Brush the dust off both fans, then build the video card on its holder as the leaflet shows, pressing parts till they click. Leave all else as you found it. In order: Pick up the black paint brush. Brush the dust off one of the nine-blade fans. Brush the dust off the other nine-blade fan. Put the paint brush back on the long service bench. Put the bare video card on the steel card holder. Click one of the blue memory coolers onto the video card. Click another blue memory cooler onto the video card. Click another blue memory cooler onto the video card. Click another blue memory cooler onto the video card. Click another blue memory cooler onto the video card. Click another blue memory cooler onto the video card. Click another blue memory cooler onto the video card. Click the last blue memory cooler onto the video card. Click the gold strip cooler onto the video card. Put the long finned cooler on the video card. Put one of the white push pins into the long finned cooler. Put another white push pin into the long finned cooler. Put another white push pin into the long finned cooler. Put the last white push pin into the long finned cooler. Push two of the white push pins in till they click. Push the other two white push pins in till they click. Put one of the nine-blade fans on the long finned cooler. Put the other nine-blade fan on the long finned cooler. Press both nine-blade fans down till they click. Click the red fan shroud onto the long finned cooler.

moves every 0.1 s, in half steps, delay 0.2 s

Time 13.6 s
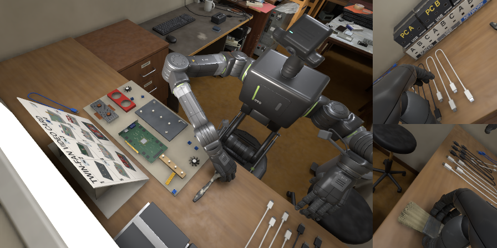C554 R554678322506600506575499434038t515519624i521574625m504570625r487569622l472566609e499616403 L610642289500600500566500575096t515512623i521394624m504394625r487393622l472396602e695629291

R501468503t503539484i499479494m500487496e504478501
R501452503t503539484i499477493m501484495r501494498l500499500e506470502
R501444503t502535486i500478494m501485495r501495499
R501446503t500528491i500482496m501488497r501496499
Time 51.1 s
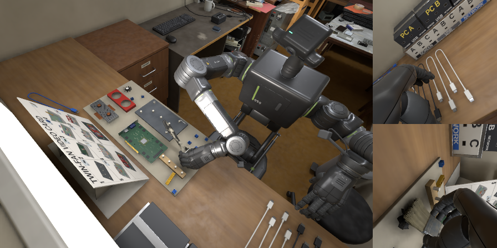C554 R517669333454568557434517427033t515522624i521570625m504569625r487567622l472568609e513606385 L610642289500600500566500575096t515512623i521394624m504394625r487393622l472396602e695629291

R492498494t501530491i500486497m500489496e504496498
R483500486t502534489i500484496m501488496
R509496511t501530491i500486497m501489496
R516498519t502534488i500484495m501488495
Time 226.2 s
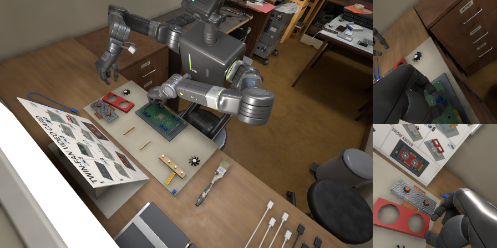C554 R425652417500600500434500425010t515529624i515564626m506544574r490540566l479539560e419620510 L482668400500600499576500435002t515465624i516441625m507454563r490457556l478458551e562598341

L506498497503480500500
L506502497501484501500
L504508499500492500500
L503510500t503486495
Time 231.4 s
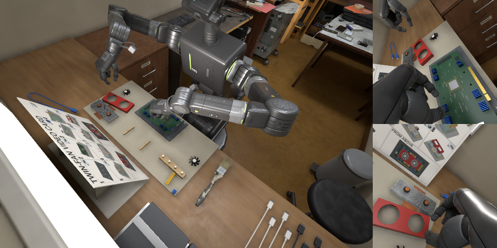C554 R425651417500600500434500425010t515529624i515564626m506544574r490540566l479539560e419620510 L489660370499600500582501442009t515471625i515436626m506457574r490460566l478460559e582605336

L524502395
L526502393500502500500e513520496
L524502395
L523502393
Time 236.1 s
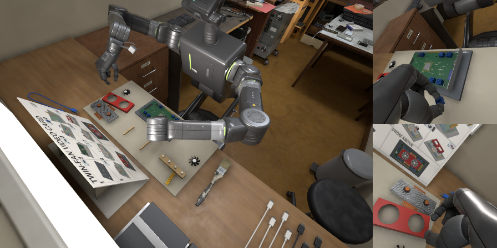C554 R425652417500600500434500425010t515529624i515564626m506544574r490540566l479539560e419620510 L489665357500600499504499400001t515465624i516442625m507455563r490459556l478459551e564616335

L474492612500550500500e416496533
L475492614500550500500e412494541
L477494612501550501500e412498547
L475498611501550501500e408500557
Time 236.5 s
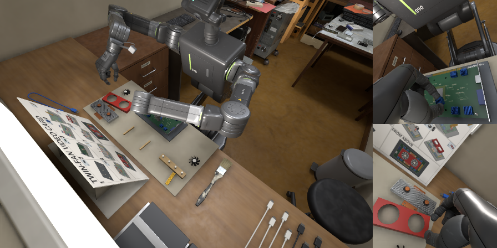C554 R425652417500600500434500425010t515529624i515564626m506544574r490540566l479539560e419620510 L483664379500600499469499405001t515465624i516442625m507455563r490457556l478459551e549615340

L476506603500546500500e412504561
L484518576500534500500e435510548
L492524544501520501500
L499518517501508501500
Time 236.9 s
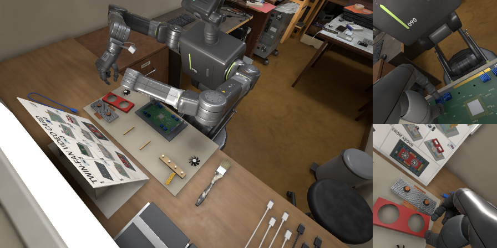C554 R425652417500600500434500425010t515529624i515564626m506544574r490540566l479539560e419620510 L478665401500600499439500421001t515465624i516442625m507455563r490457556l478459551e531615351

hold
hold
hold
hold
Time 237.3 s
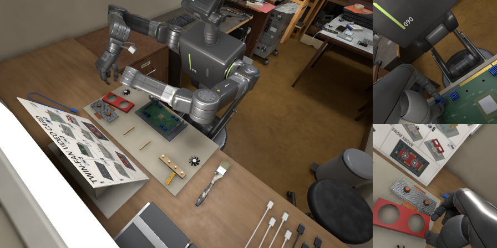C554 R425652417500600500434500425010t515529624i515564626m506544574r490540566l479539560e419620510 L477668405499600500435500424001t515465624i516442625m507455563r490457556l478459551e527617355

hold
L504498499
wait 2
Lt503484494
hold
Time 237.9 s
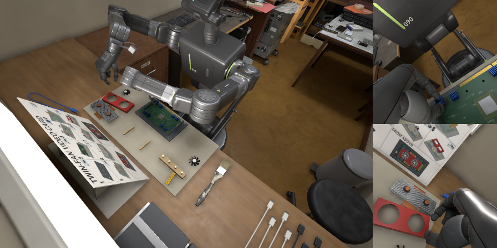C554 R425652417500600500434500425010t515529624i515564626m506544574r490540566l479539560e419620510 L478668405500600500435500424001t515465624i516442625m507455563r490457556l478459551e527617354

hold
L503498497500496500500
L504500496500490500500
L504506496
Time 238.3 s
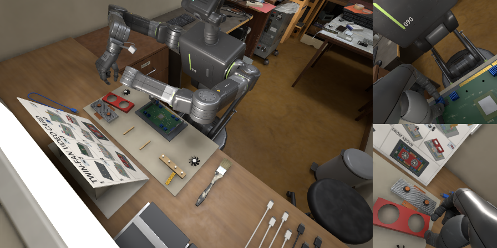C554 R425652417500600500434500425010t515529624i515564626m506544574r490540566l479539560e419620510 L478668405500600500435500424001t516464624i516442625m507455563r490457556l478459551e527617354

L503512497
L503512500
L503510500t502488496i501511496
L503504500t500496499i500504499
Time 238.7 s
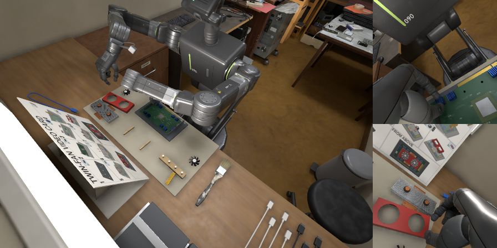C554 R425652417500600500434500425010t515529624i515564626m506544574r490540566l479539560e419620510 L478669404500600500438500421001t516464624i516442625m507455563r490457556l478459551e528618353

L503498500t500501500i500499500
Lt500501500
L501494499t500502500i500498500
L503486500t500502500i500498500
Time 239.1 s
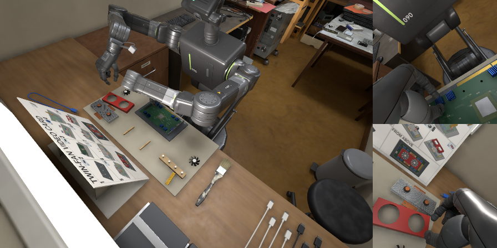C554 R425652417500600500434500425010t515529624i515564626m506544574r490540566l479539560e419620510 L478670404500600500438500421002t516466624i516441625m507455563r490457556l478459551e528618353

L504478499t501503500i500497500
L504480499t500503500m500500501r500500501l500500501
L503490500t500502500m500501505r500502504
Li499499500m500501504r500501503l501502505
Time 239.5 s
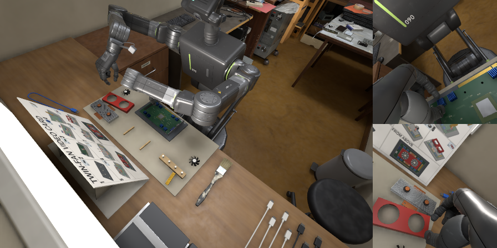C554 R425652417500600500434500425010t515529624i515564626m506544574r490540566l479539560e419620510 L478668404500600500438500421007t516469624i516438625m507455563r490457556l478459551e528618353

Lt499496500i499503500m500501510r500502509l501502508
Lt500494500i500505500
Li500505500
Lt500495500i501506500l500500501
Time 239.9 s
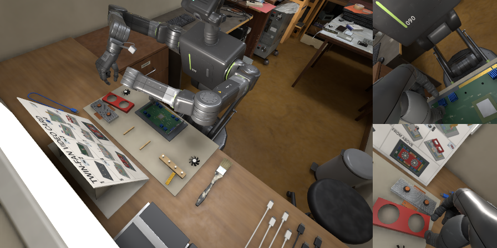C554 R425652417500600500434500425010t515529624i515564626m506544574r490540566l479539560e419620510 L478667404500600500438500421008t515470624i515437626m507457568r490459560l479460556e528617353

Lt500495500i501506500
Li501506500
Lt500495500i501505500
Lt499499499i500502499
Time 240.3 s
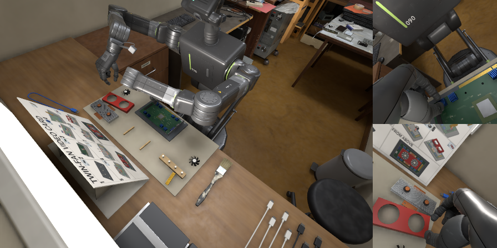C554 R425652417500600500434500425010t515529624i515564626m506544574r490540566l479539560e419620510 L478667404500600500438500421000t515462625i516445626m507457574r490460566l479461560e528617353

Lt500493498i501508498m500500499r500500499l500500499
L503502500t501487495i502513495m500500497r500500497l500500497e497496503
L503506500t501493499i501505499l501500497
L503510500m500500497r500500497
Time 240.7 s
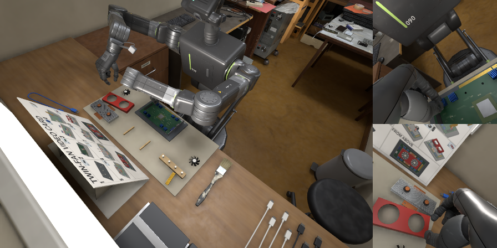C554 R425652417500600500434500425010t515529624i515564626m506544574r490540566l479539560e419620510 L478667404500600500438500421000t515461624i517449625m507456574r490460566l479461560e528617353

L503514500t500495499i500504499m500500497r500500497l501499498
L503520500t501492497i501508497r500499498
L503526500t501490497i501510497m500500498l500499498
Lt501489496i502511496m500500498r500499498
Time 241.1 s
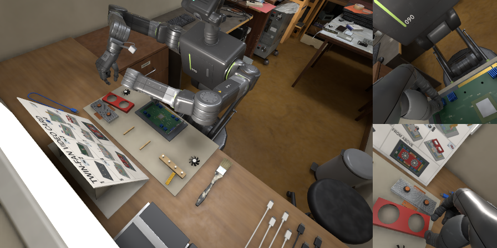C554 R425651417500600500434500425010t515529624i515564626m506544574r490540566l479539560e419620510 L478669404499600500438500421000t515459625i517449626m507456569r490460562l479460556e528617353

L501524499t501488496i502512496l500500498
Lt501487495i502512495m500499498r499499498
Lt502486495i503514495m500499498r499499498l500499498
Lt502485494i503515494m500499498
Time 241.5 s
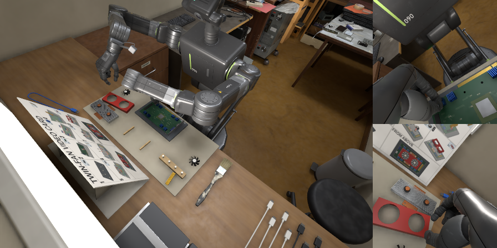C554 R425652417500600500434500425010t515529624i515564626m506544574r490540566l479539560e419620510 L478669404499600500438500421000t515459624i517450625m507456567r490459560l479459554e528618353

L501516499t501484494i502516493m500500498r500499498
L504502496t500483494m500500498r500499498l500500499
L504490496499500499500t499486495i495514494m500500499r500500499
L501480499t501497498i497504498m500501504r500502503l501501502e497486506
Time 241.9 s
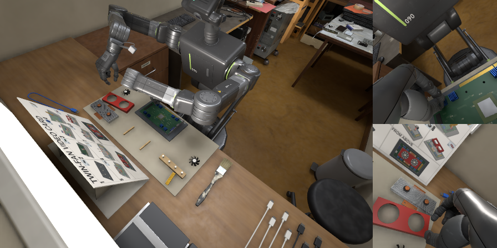C554 R425652417500600500434500425010t515529624i515564626m506544574r490540566l479539560e419620510 L478669404500600500438500421000t516458624i522450626m507455565r490458557l478459552e528618353

L502468496500498500500t502509500i498492499m500502508r500501504l501503504e503480503
L507460487500492500500t502512500i498483501m499501509r500502508l500501504e516478493
L514462459500478500500i498484501l500501503e538482476
L521474426500462500500i499492500m500500502l500500502e564488457
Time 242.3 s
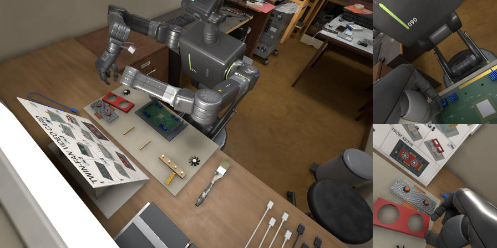C554 R425652417500600500434500425010t515529624i515564626m506544574r490540566l479539560e419620510 L478666403500600500439500421000t513461624i517449625m507457568r490459559l479460554e528615353

L526488402500450500500m500500501r500500502e584496446
L527496392500444500500l500500502e591500448
L529498391500442500500
L527500389500442500500
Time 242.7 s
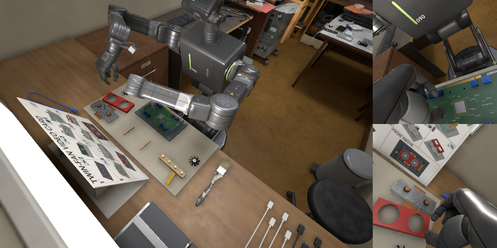C554 R425652417500600500434500425010t515529624i515564626m506544574r490540566l479539560e419620510 L482661388500600500463500407009t515470624i515436625m506457574r490460566l478461557e540613346

L527502389500442500500l501500501e586506469
L527502389499442501500e581504476
L529500391499442501500e576502481
L529502391500442500500e568508485
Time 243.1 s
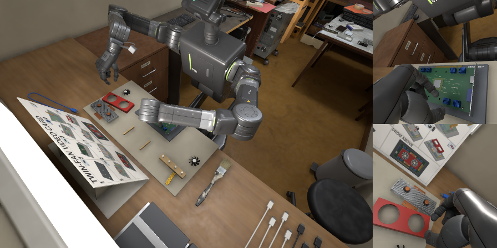C554 R425652417500600500434500425010t515529624i515564626m506544574r490540566l479539560e419620510 L487661365500600500503500400009t515471624i515436625m506457574r490460566l479461559e558614337

L529502391500444500500e561508489
L527502389500442500500e557506493
L529502391499442501500e550506494
L527500392499442501500e544504497
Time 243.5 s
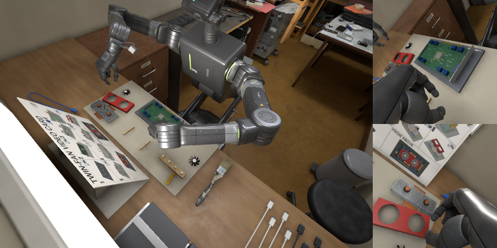C554 R425652417500600500434500425010t515529624i515564626m506544574r490540566l479539560e419620510 L492662343500600500542500409009t515471624i515436625m506457574r490460566l479461559e572615334

L527504392499444499500e535506500
L524508395499446499500e528508501
L522516413499454501500e520508498
L516526444499470501500
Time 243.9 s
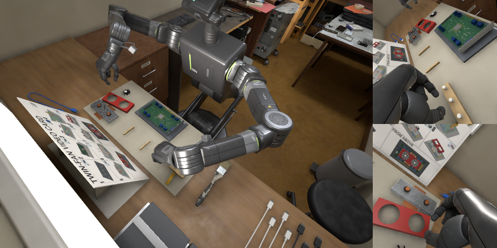C554 R425651417500600500434500425010t515529624i515564626m506544574r490540566l479539560e419620510 L497662321500600500574500433009t515471624i515436625m506457574r490460566l479461559e582616334

L508522473499484501500
L503512492
hold
hold
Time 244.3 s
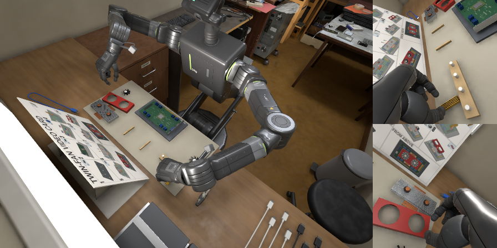C554 R425652417500600500434500425010t515529624i515564626m506544574r490540566l479539560e419620510 L500667310500600500586501449009t515471624i515436625m506457574r490460566l479461559e585618333

hold
hold
hold
L500498503
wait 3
L500514503500502497500
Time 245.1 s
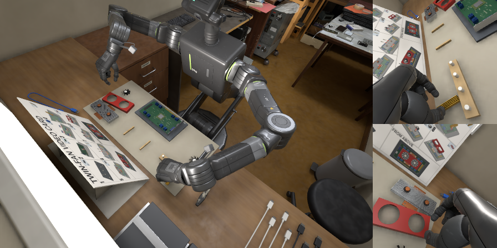C554 R425652417500600500434500425010t515529624i515564626m506544574r490540566l479539560e419620510 L500667310500600500586500449009t515471624i515436625m506457574r490460566l479461559e586618333

L501532504500504497500t500498500i500502500
L503542503t500496500i500504500
L504538502i500504500
L503524500t500496500i500505500
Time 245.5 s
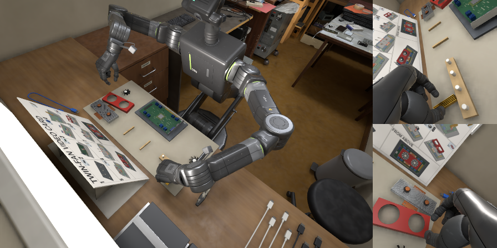C554 R425652417500600500434500425010t515529624i515564626m506544574r490540566l479539560e419620510 L499670311501600500585499447009t515470624i516437625m506457574r490460566l479461559e585619333

L501510501t500496500i501505500
Li501505500
L501502501t500497499i501504499
L501502501t501489496i502511495m500500498r500500498l500500498
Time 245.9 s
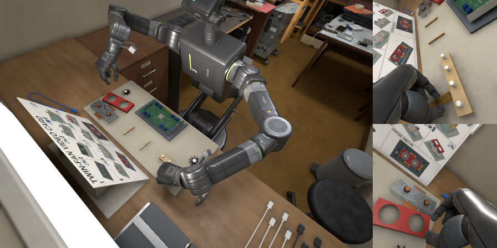C554 R425652417500600500434500425010t515529624i515564626m506544574r490540566l479539560e419620510 L500676311501600500585499447002t515466624i516442626m506457574r490460566l479461559e585622333

L501496501t502481493i503518492m500500497r500500497
L500474506t502480492i503520491m500500497l501500497e496484501
L497450514500502500500m500500497r500500497e498474504
L486436543m500500497r500500497l501499498e503468506
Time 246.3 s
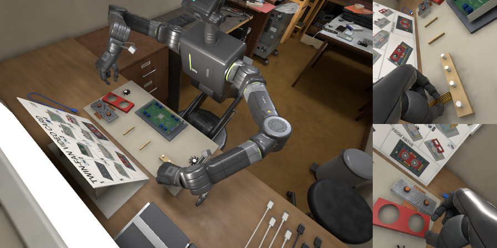C554 R425652417500600500434500425010t515529624i515564626m506544574r490540566l479539560e419620510 L500676311501600500585499447000t515465624i516443625m506457572r490460564l479461557e585622333

L475442573500504500500m500500497l500500498e503470506
L467460594500506500500m500500497r500500497l500500498e500472506
L464480605500506500500m500500497l500500498
L461492611500506500500
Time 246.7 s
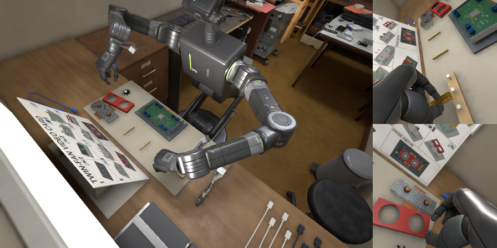C554 R425652417500600500434500425010t515529624i515564626m506544574r490540566l479539560e419620510 L496665321501600500584499445000t515464623i516443625m506456569r490460561l479460555e585616334

L463496612m500500497r500499497l500499498
L463498612501506501500e470482503
L463498612501506501500e464476506
L461498611501506501500m500499498r500499499l500499499e455478507
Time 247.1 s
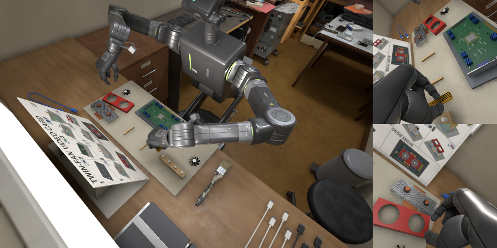C554 R425652417500600500434500425010t515529624i515564626m506544574r490540566l479539560e419620510 L488663342501600499582499442000t515464623i516443625m506456565r490460558l479460552e583613334

L463496609500504500500e449476510
L464498611500506500500e443476512
L464498608501506501500r499499499e439472517
L463498609501506501500
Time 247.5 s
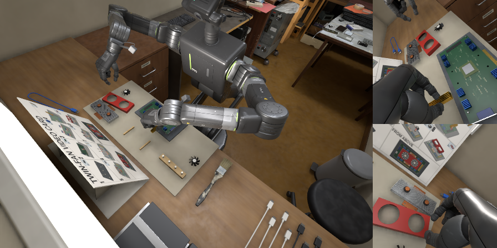C554 R425652417500600500434500425010t515529624i515564626m506544574r490540566l479539560e419620510 L480663365501600499579499439000t515464623i516443625m506455563r490459557l478459551e575608336

L463500609
L464502608501504501500
L467506599501506501500e427480533
L477514574
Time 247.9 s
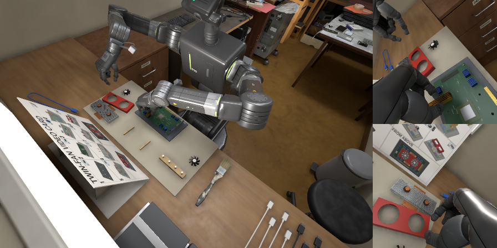C554 R425652417500600500434500425010t515529624i515564626m506544574r490540566l479539560e419620510 L472664387501600500577499436000t515464623i516443625m506455563r490458556l478459551e562602340

L486520543
L497516517
L501506504
hold
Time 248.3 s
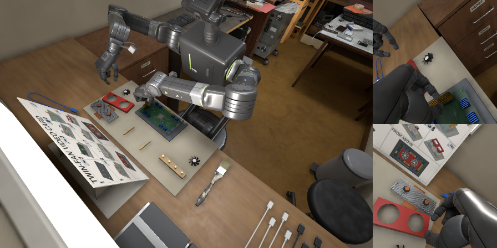C554 R425652417500600500434500425010t515529624i515564626m506544574r490540566l479539560e419620510 L467667400501600500576499435000t515464623i516443625m506455563r490458556l478459551e550599345

hold
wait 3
L504498499
hold
hold
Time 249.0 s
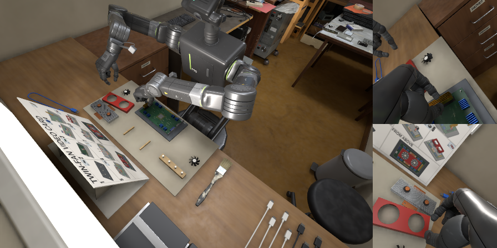C554 R425652417500600500434500425010t515529624i515564626m506544574r490540566l479539560e419620510 L467667400501600500576500435000t515464623i516443625m506455563r490458556l478459551e550599345

hold
L501502499
L501506499501500499500t503481493r500499499
L501510499
L503510500
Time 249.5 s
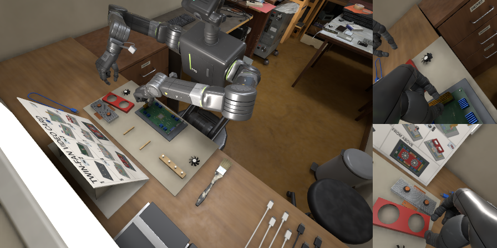C554 R425652417500600500434500425010t515529624i515564626m506544574r490540566l479539560e419620510 L468668400501600500576500435000t515464623i516443625m506455563r490458556l478459551e550599345

L503508500
L503506500
hold
hold
